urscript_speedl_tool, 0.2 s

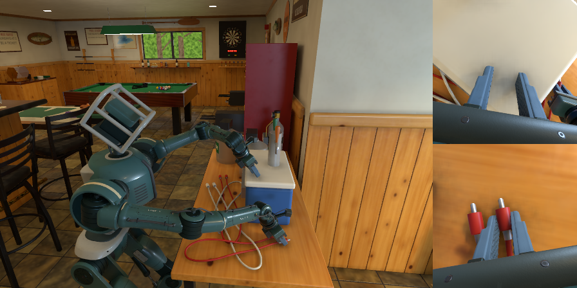R 274 788 905, 50 85 17, 30 1 -95, 17. L 172 559 1093, 50 84 21, 39 0 -92, 31. Base. Camera 1605, 0 36 93, 100 1 0

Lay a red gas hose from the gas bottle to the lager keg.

speedl(in_tool([0.056, 0.052, -0.150, -0.06, 0.04, 0.07]), a=5) # right
rq_move(254) # right
speedl(in_tool([0.117, 0.201, -0.081, 0.10, 0.26, -0.15]), a=5) # left
rq_move(182) # left
set_base([0.000, 0.000, 0.00])
